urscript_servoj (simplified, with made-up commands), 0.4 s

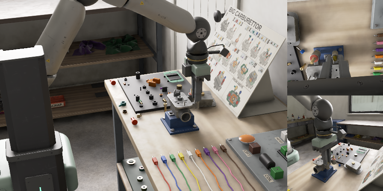R joints 93 26 -1 96 0 59 -3, 13 -525 964, 0 0 -100, -100 0 0, 14. Torso joints 463. Camera -1285 -23 1649, 87 -22 -44, -26 -96 -3
servoj([1.6147, 0.4451, -0.0107, 1.6676, 0.0057, 1.0289, -0.0587])
rq_move(223)
set_torso([0.463])

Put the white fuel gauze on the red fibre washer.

servoj([1.6033, 0.4311, -0.0120, 1.6450, 0.0059, 1.0657, -0.0484])
